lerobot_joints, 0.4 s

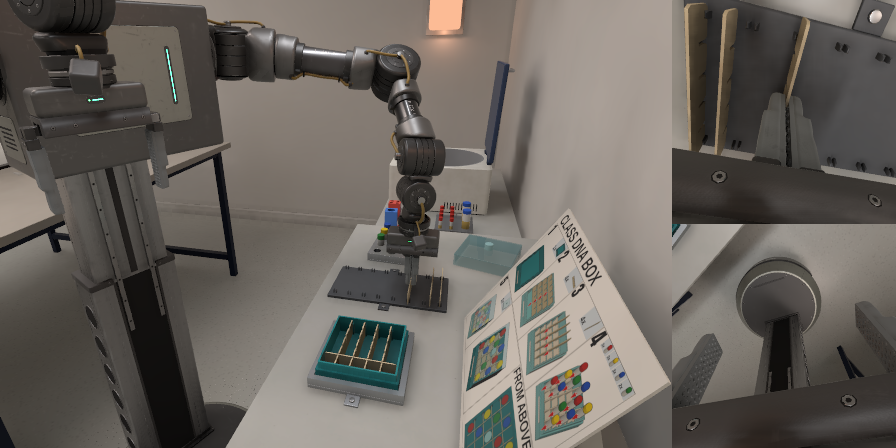R joints 139 19 -125 134 -47 23 -156, 380 -160 1242, 0 0 -100, -8 -100 0, 110. L joints 83 43 -125 89 -50 -5 -110, 493 384 899, 0 0 -100, -91 -41 0, 1. Torso joints 905. Base. Camera 895 -341 1391, -60 70 -39, 76 65 -3
{"right_j1.pos": 138.9, "right_j2.pos": 19.4, "right_j3.pos": -125.3, "right_j4.pos": 134.3, "right_j5.pos": -47.3, "right_j6.pos": 22.8, "right_j7.pos": -156.4, "right_grip.pos": 100, "left_j1.pos": 82.6, "left_j2.pos": 43.5, "left_j3.pos": -124.6, "left_j4.pos": 88.9, "left_j5.pos": -50.1, "left_j6.pos": -4.8, "left_j7.pos": -110.4, "left_grip.pos": 1, "t1.pos": 905.4, "forward.pos": 0.0, "left.pos": 0.0, "turn_left.pos": 0.0}

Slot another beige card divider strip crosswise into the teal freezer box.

{"right_j1.pos": 138.9, "right_j2.pos": 19.5, "right_j3.pos": -125.3, "right_j4.pos": 134.5, "right_j5.pos": -47.3, "right_j6.pos": 22.7, "right_j7.pos": -156.3, "right_grip.pos": 100, "left_j1.pos": 84.4, "left_j2.pos": 44.5, "left_j3.pos": -124.3, "left_j4.pos": 91.3, "left_j5.pos": -51.8, "left_j6.pos": -4.9, "left_j7.pos": -109.5, "left_grip.pos": 0, "t1.pos": 905.6, "forward.pos": 0.0, "left.pos": 0.0, "turn_left.pos": 0.0}
